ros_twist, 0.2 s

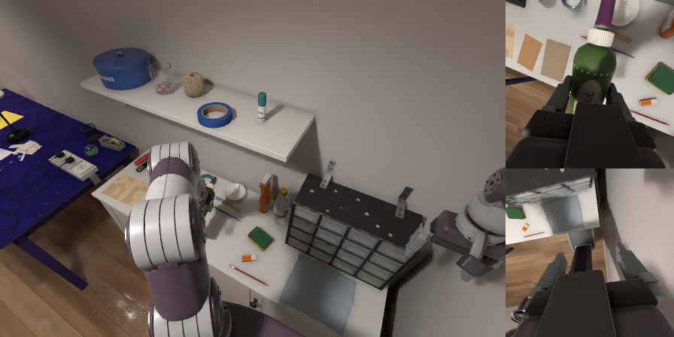R 395 -187 490, 0 0 -100, 0 -100 0, 94. L 413 491 211, 30 26 -92, 17 -96 -22, 65. Camera 14 42 989, 61 34 -71, 49 -87 0

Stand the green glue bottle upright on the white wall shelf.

right_twist: {linear: {x: -0.002, y: -0.002, z: 0.000}, angular: {x: 0.00, y: 0.00, z: 0.00}}
right_gripper: {position: 0.094}
left_twist: {linear: {x: -0.059, y: -0.057, z: 0.160}, angular: {x: 0.22, y: -0.49, z: 0.17}}
left_gripper: {position: 0.055}
